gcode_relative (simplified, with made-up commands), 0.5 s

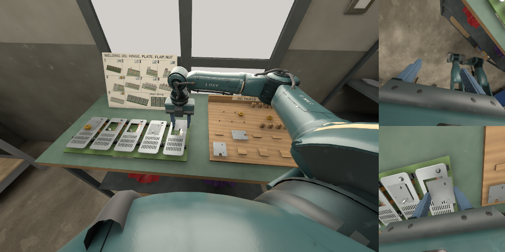R 481 -172 84, 0 1 -100, -50 -87 0, 55. L 310 331 209, 0 0 -100, -5 -100 0, 94. Base. Head -25 46. Camera 103 -34 482, 63 -30 -72, -43 -90 0

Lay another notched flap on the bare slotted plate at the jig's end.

T1 G91 G1 X10.3 Y13.8 Z-13.3 A0.0 B0.0 C0.0 S49.4
